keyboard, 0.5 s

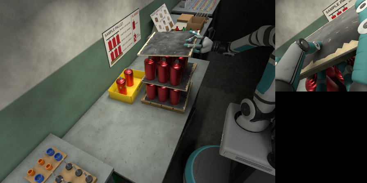R 281 534 999, -92 -4 39, -4 100 3, 6, tips 0 -10 146, 89 -30 145, 6 10 145, -5 10 146, -96 -33 142. Base. Camera 1040, -5 69 73, 100 8 0

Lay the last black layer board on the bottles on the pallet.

> d7 f36 s3 k2 l3 z13 thumb 0 0 -1 middle 1 0 1 ring -1 -1 -1 little 5 2 3
